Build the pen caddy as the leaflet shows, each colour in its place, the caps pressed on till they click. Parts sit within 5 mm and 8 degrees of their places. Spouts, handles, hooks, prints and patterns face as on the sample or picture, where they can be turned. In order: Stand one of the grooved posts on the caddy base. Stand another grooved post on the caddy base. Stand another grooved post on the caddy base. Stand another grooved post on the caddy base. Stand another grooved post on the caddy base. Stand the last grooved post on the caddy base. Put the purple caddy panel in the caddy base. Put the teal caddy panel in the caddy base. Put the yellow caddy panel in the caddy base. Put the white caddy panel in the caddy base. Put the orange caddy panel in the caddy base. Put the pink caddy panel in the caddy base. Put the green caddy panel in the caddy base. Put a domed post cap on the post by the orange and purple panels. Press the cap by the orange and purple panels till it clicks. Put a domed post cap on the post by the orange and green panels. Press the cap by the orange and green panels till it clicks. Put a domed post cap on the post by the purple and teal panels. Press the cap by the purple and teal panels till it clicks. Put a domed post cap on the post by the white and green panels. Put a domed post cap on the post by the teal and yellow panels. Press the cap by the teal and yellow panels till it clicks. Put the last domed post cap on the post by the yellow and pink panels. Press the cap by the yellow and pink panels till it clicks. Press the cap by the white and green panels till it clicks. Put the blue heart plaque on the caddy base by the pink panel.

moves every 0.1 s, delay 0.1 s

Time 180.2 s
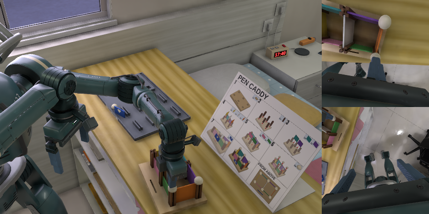C537 R445667416500600499461499408110e404623355 L510719437502600499534498406000e478676504

hold
L500508502
L500499502
L499487505
L495477511500499500531
L487483527500498500500
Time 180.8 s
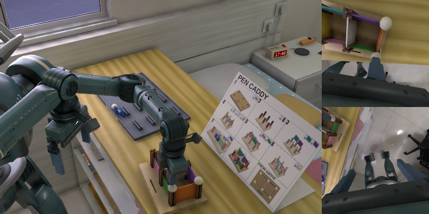C537 R446667416500600499461499408110e404623355 L510715439500600500534500406000e478675505

L481495541500497500500
L479503549500496500500
L477505549500496501500e486502552
L476506549501496501500
L477506549501496501500
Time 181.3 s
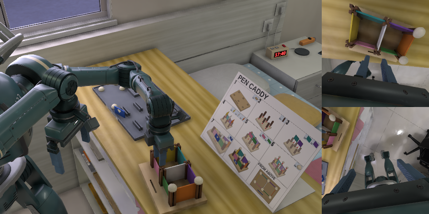C537 R446667416500600499461499408110e404623355 L500714462501600500540499408031e474675527

L477507549500496501500
L477507549500496500500
L477506549500496500500
L478506549500496501500
L478506548501496501500
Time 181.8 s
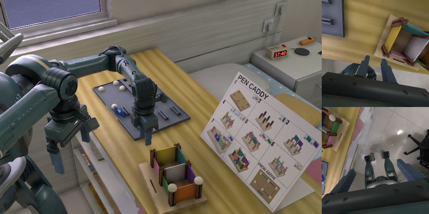C537 R446667416500600499461499408110e404623355 L488717488501600499547499412031e460674554

L477506548501496500500
L477506548500496500500
L477505548500496501500
L478505548500496501500
L478506548500496500500
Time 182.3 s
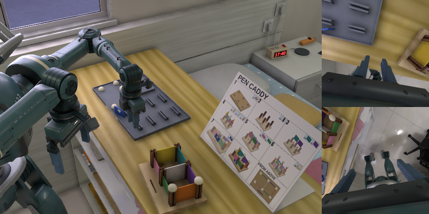C537 R446667416500600499461499408110e404623355 L476720515501600500553499415031e435665574

L477506549501496500500e446478512
L478505549501496500500
L478506548500496500500
L477506548500496501500
L477506549501496501500
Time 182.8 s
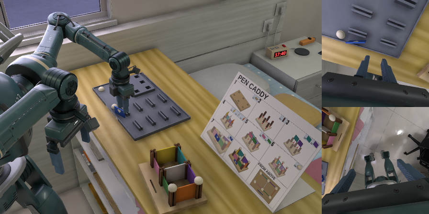C537 R446667416500600499461499408110e404623355 L465724542501600500560499420031e405652581

L478506549501496500500e460490494
L478506548500496500500e464494493
L480508544500496500500e472494493
L486513530501497500500e487497496
L493517515e497502500
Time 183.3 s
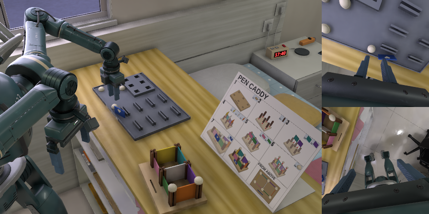C537 R446667416500600499461499408110e404623355 L453728567501600500566500424031e385647578

L498513505
hold
L500500500
hold
L500501500
L501508500499500500500
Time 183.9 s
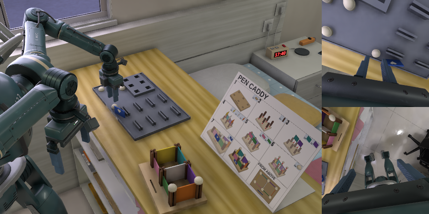C537 R446667416500600499461499408110e404623355 L452732569501600501566500425031e384647578

L502516499
L502519499
L500519500
L500517500
L500514500
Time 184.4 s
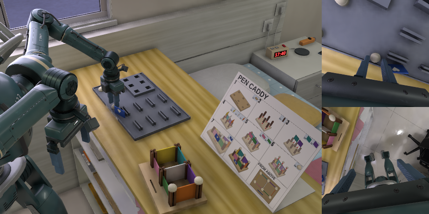C537 R446667416500600499461499408110e404623355 L453741569500600500566500425031e388649579

L500508500
hold
L500500500
L500500500500500499469
hold
hold
